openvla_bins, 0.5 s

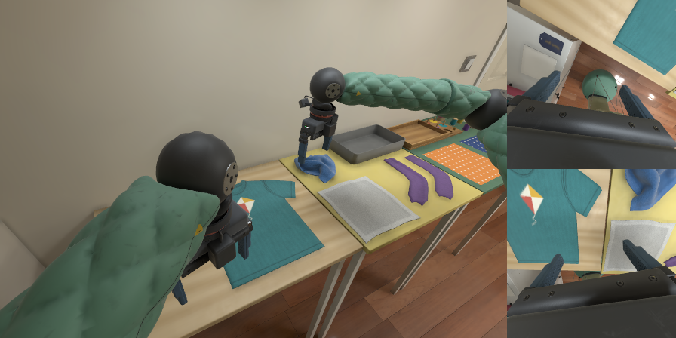R 191 -51 747, -1 80 60, 76 -38 52, 110. L -64 169 394, -1 80 60, 76 -38 52, 110. Base. Camera 1464, 1 -80 -60

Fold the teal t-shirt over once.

126 128 128 127 128 127 255 126 129 129 127 128 127 255 126 127 130
